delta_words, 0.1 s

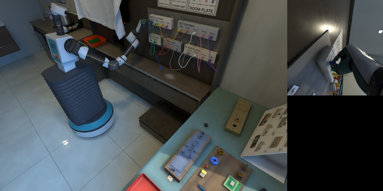R 27 474 1440, 100 -5 -5, -4 -100 7, 0, tips 16 37 123, 16 57 126, 6 45 63, -10 43 56, -22 41 51. Base. Camera 1643, -5 68 73, 100 7 0

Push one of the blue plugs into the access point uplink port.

R right 5 down 5 away 3 tipleft 1t506534482i508461476m500500500r500501500l500500500 B500500500
